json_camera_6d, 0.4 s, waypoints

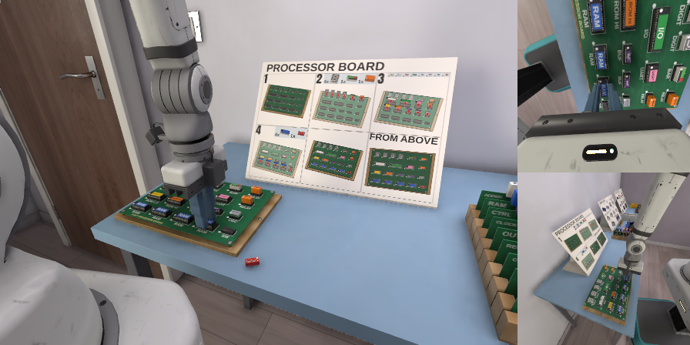R -96 81 501, 6 90 44, 44 -42 80, 14. Base. Camera 324, -6 -90 -44
{"arm": {"position": [-0.096, 0.081, 0.501], "rotation": [-0.896, -0.142, 0.421, 0.439, -0.418, 0.795], "gripper": 0.014}, "base": [0.000, 0.000, 0.000]}

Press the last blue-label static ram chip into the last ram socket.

{"arm": {"position": [-0.096, 0.085, 0.503], "rotation": [-0.896, -0.142, 0.420, 0.439, -0.417, 0.796], "gripper": 0.007}, "base": [0.000, 0.000, 0.000]}
